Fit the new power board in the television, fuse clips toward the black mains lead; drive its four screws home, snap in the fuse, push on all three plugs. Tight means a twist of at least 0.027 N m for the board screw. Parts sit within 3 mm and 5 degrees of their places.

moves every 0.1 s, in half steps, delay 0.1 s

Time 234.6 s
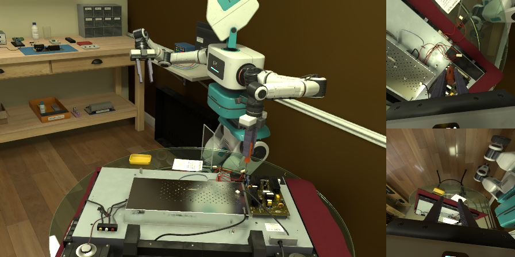C524 R447645711520582446594500535046e466634798 L566670570500600499581501559022e632606605

L500518498500614498500e500510498
L500520498500614498500e500512498
L500520500500614498500e499508498
L500518500500612498500e502504500
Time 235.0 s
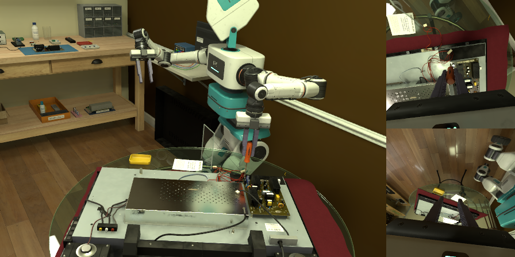C524 R447645711520582446594500535046e466634798 L565670570500600499598500479022e632607605

L500520500502604499500e499506498
L502520500502564499500
L502518500500524498500
hold
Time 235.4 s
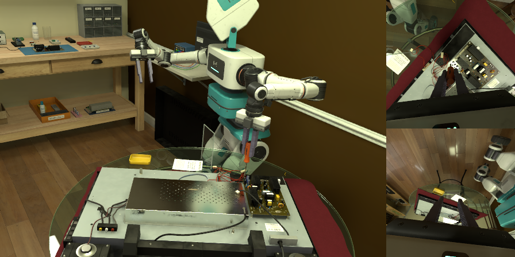C524 R447645711520582446594500535046e466634798 L565670570500600499576500435022e632608605

hold
L502506500
L502494500
L502480500
